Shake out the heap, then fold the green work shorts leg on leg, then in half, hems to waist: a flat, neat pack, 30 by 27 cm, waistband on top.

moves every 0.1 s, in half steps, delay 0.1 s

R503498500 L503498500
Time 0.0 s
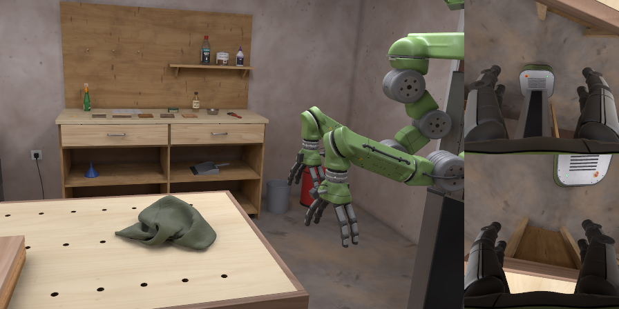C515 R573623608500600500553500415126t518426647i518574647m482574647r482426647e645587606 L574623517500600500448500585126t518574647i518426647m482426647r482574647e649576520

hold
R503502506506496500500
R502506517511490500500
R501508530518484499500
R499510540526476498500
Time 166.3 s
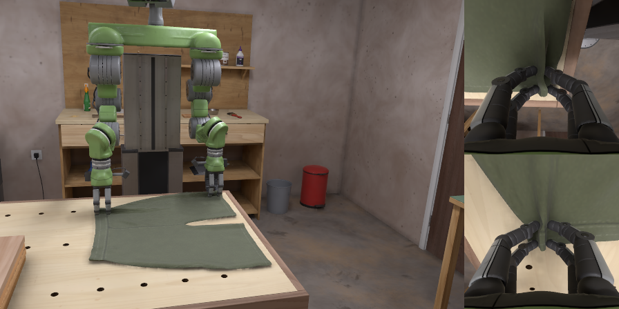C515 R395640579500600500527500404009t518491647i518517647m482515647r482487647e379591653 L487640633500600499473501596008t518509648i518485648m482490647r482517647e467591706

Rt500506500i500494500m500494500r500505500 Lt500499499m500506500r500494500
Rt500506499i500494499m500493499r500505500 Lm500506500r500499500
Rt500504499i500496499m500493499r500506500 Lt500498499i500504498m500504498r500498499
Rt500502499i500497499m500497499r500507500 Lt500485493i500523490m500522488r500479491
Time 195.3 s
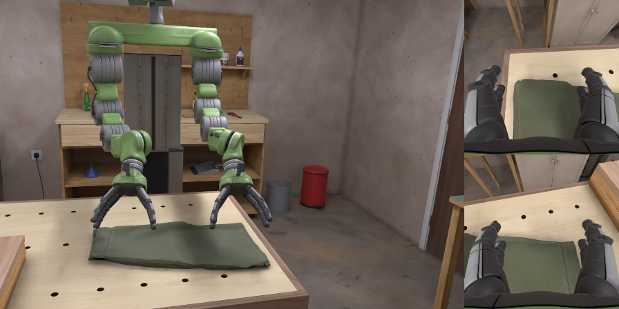C515 R434614502505566425400499492126t518426647i518574647m482574647r482426647e397586618 L510612507513567427402500482126t518574647i518426646m482426646r482574646e485576628

R484446532510492502500 L490446545510496502500
R482448536510492502500 L490446551510496502500
R482450539510492502500 L490450556510496502500
R479450542510492502500 L490450559510496502500
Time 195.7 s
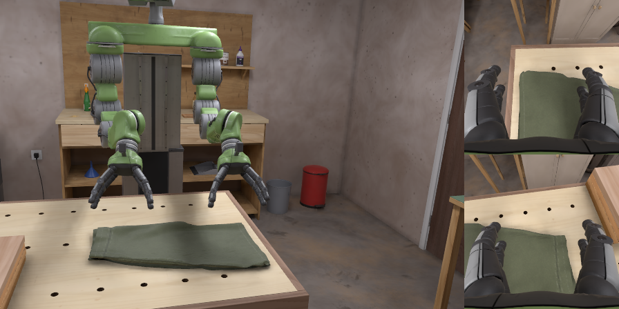C515 R430602509509571430401499486126t518426647i518574647m482574647r482426647e395583620 L508600517515571431402499479126t518574647i518426646m482426646r482574646e484574633

R478452546510492502500 L487456565510496502500
R476454548511492500500 L487458570510496502500
R475456552511492500500 L488462578511496503500
R473460556510492502500 L487464579511496503500
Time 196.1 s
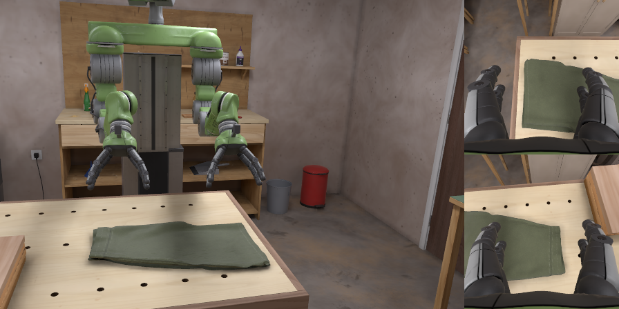C515 R426593519513576436402499479126t518426647i518574647m482574647r482426647e392580623 L505591531516576436403500476126t518574647i518426646m482426646r482574646e482573640

R473464553510494502500 L487470576510496502500
R476470548510494502500 L488476569508498503500
R481478538507494502500 L493482556507498502500
R485486528506496500500 L495490541506498500500
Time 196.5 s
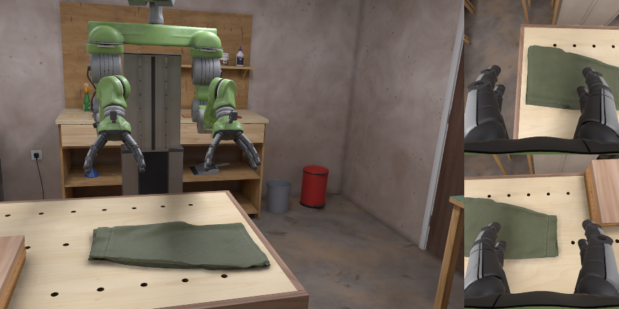C515 R421585530516580442404500474126t518426647i518574647m482574647r482426647e389577627 L503585547516579441404500474126t518574647i518426646m482426646r482574646e480573649

R493492515 L497496523
R497498506 L498498507501500501500
hold
hold
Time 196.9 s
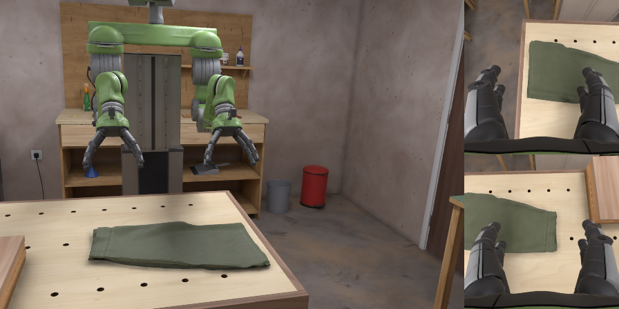C515 R419584532516581443404500472126t518426647i518574647m482574647r482426647e388576629 L502584550516580443404500473126t518574647i518426646m482426646r482574646e479572652

hold
hold
B499503500
B495513499
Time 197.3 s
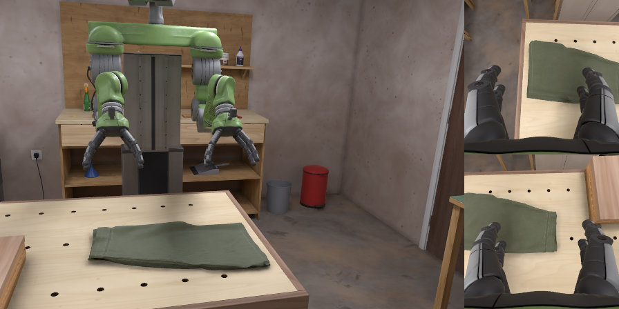C515 R419584532516581443404500473126t518426647i518574647m482574647r482426647e388576629 L502584550516581443404500473126t518574647i518426646m482426646r482574646e480572652

L501500504 B490527498
B485541497
B482549497
B481553497
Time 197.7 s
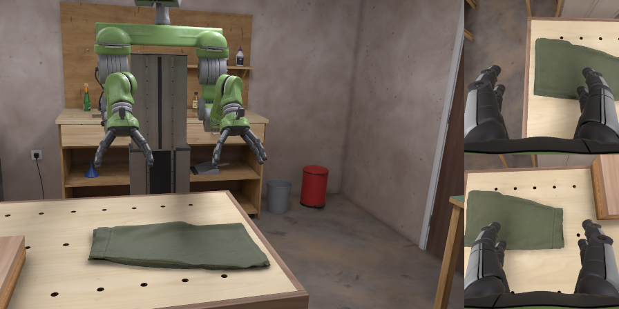C515 R428585540516581444404501473126t518426647i518574647m482574647r482426647e397576636 L511584557516581443404501474126t518574647i518426646m482426646r482574646e488572658

B482552497
B484546497
B487536498
B492522499
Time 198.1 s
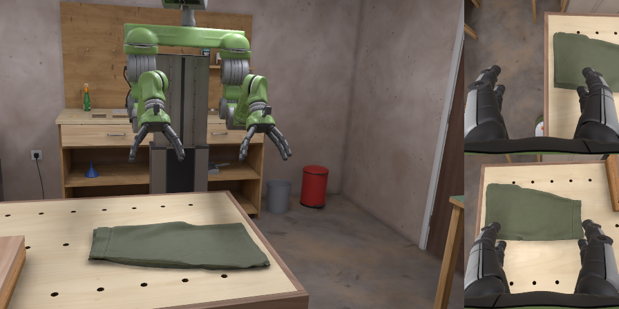C515 R448584555515581443403499474126t518426647i518574647m482574647r482426647e415576649 L531584572515580442403499474126t518574647i518426646m482426646r482574646e507572671

B497508499
B500503496
B500506490
B500512483
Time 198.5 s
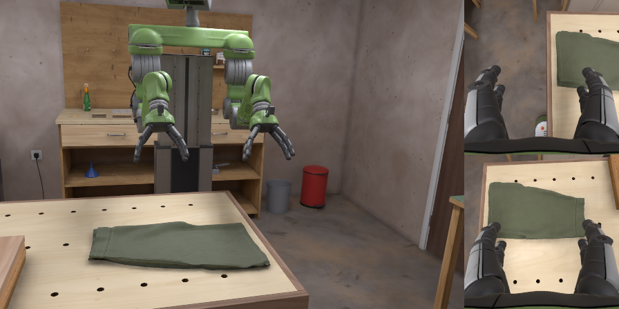C515 R448584556515581443403500475126t518426647i518574647m482574647r482426647e420576653 L531584572515581443403500475126t518574647i518426646m482426646r482574646e511572674

R511494509499500501500 B500517476
R512494510 B501523470
B501528464
B501531458
